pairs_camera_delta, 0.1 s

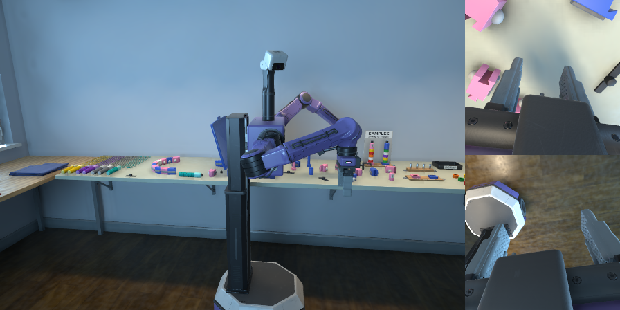R 402 118 1143, 3 97 23, -17 24 -96, 94. L 723 47 2073, 3 97 23, -76 17 -63, 49. Base. Camera 641, -3 -97 -23

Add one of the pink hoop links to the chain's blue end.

R: position x=+0 y=+0 z=+0 rotation rx=+0.0 ry=+0.0 rz=+0.0 | L: position x=+13 y=-20 z=+81 rotation rx=+1.0 ry=+14.5 rz=+3.8 | base forward=+0 left=+0 turn_left=+0.0
